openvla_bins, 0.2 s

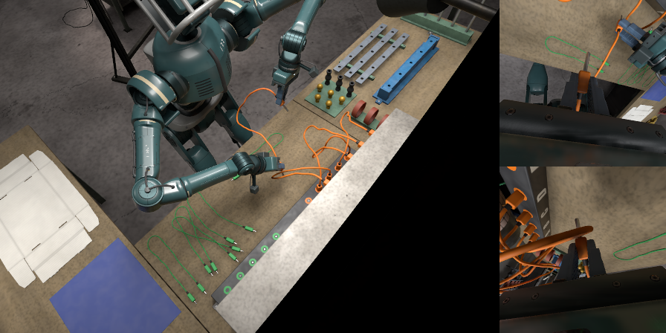R 108 0 1174, 63 4 78, -78 11 62, 15. L 108 -234 1111, -13 68 72, -52 57 -64, 15. Base. Camera 1134, -9 -50 -86

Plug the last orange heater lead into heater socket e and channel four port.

129 137 118 170 142 154 1 139 146 92 111 143 119 1 128 128 128
